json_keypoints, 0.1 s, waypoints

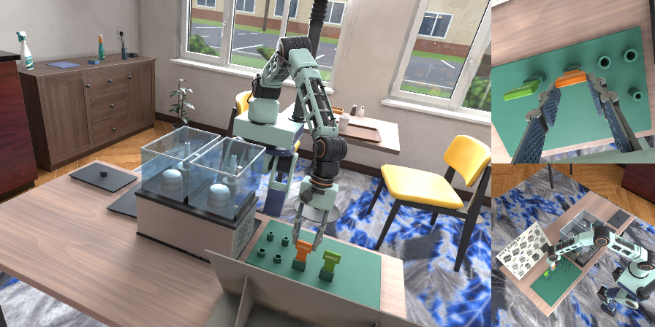R 556 341 110, 10 0 -99, -1 -100 0, 45. Base. Camera 1327 389 691, -85 -29 -44, -37 92 11
{"arm": {"points": [544.0, 341.0, 229.8, 556.2, 373.0, 110.3, 555.9, 308.4, 110.4]}, "base": [0.0, 0.0, 0.000]}

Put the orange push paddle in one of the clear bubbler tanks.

{"arm": {"points": [544.0, 341.1, 279.8, 556.2, 368.1, 160.3, 555.9, 313.3, 160.4]}, "base": [0.2, 0.0, 0.000]}
